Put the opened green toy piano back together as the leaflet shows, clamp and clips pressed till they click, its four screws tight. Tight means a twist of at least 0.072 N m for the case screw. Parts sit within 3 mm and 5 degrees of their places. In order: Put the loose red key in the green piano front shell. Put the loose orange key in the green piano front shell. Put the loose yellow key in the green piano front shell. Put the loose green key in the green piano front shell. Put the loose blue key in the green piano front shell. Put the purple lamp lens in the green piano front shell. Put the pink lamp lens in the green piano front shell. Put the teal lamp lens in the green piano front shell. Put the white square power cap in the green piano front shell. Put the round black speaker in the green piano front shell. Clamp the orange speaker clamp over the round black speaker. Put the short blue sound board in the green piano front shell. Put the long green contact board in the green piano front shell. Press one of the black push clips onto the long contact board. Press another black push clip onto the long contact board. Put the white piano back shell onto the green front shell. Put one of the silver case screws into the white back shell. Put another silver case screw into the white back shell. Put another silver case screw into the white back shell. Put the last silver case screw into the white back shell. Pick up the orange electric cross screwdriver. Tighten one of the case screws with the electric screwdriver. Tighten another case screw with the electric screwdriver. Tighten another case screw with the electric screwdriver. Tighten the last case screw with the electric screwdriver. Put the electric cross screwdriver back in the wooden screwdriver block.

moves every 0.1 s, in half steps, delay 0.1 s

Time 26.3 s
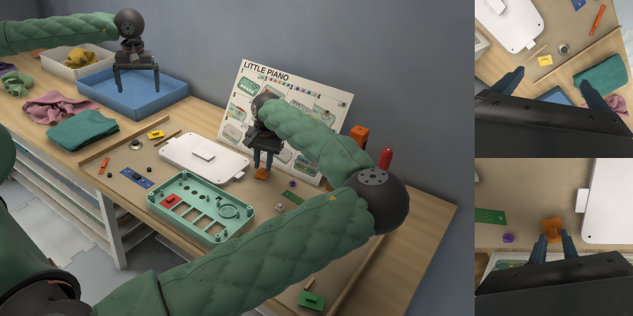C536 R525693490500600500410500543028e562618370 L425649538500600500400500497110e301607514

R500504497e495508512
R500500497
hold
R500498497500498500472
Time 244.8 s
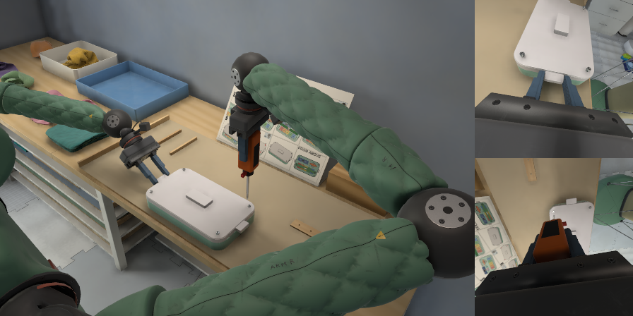C536 R510645444500600500445500416042e569595331 L449690473564557448437500422036e290638513

R426492558500506500500e472482593
R420496564500506500500e466486601
R419496565500506500500e461486602
R417496563500506500500e457488600
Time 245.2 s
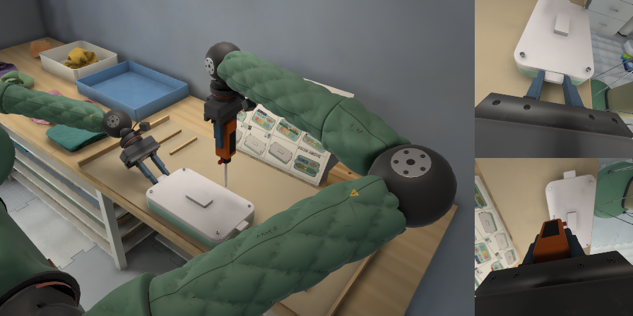C536 R495644458501600499442500418042e563590349 L449690473564557448437500423036e290637513

R417496563502506499500e455490597
R417496563503506500500e450492596
R420494564501506502500e448494593
R429496556e450498583
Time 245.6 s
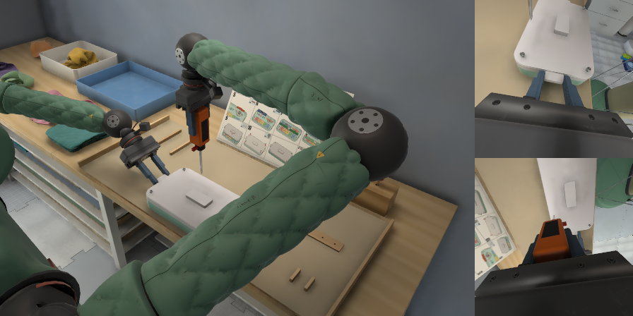C536 R475644474501600499438500421042e550586373 L449690473564557448437500423036e290637513

R440496547500504500500e455500570
R460498530e468504552
R478502514e482508531
R491502502
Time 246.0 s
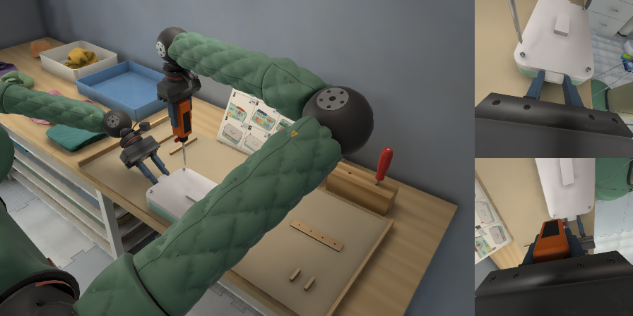C536 R465645482501600499437500423042e544585382 L449690473564557448437500423036e290637513

hold
R499494498
hold
hold
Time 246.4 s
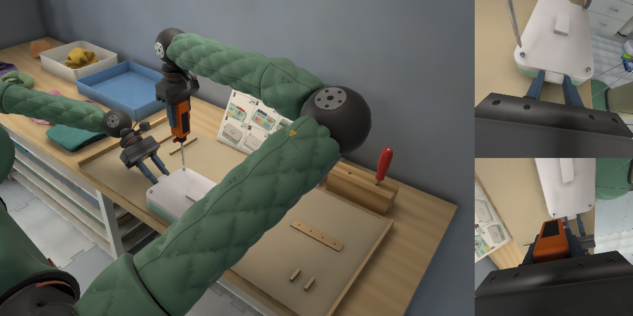C536 R465645482500600499437500423042e543585384 L449690473564557448437500423036e290637513

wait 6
R500504497
R500510497
R500512497
R500510497
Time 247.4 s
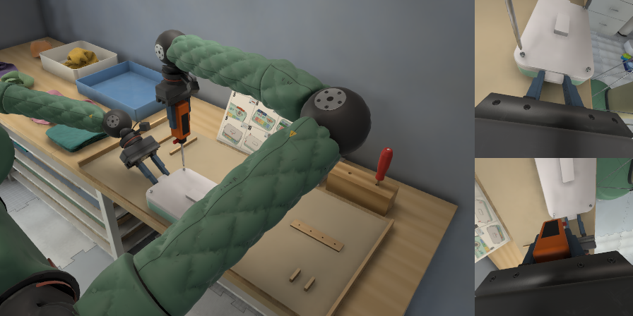C536 R465647482501600499437500423042e543586384 L449690473564557448437500423036e290637513

R499510496
R499510496
R500510497
R500512497
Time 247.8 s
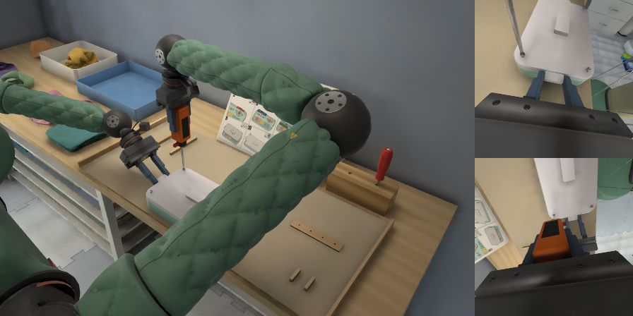C536 R464649482501600499437500423042e544587384 L449690473564557448437500423036e290637513

R500514497
hold
hold
hold
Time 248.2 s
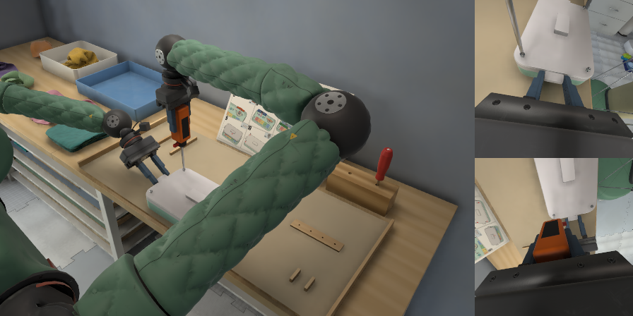C536 R464649482501600499437500423042e544588385 L449690473564557448437500423036e290637513

R500514497
hold
R500514497
hold
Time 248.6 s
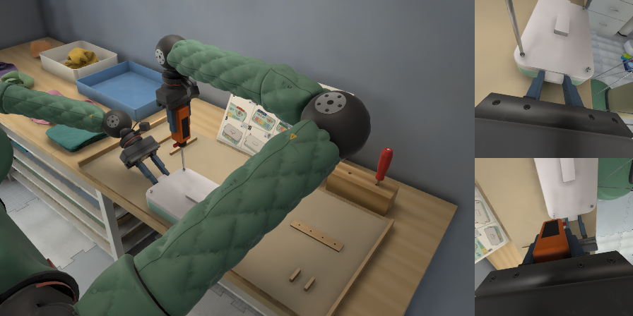C536 R464650482501600499437500423042e544588385 L449690473564557448437500423036e290637513

R500514497
hold
R500514497
hold
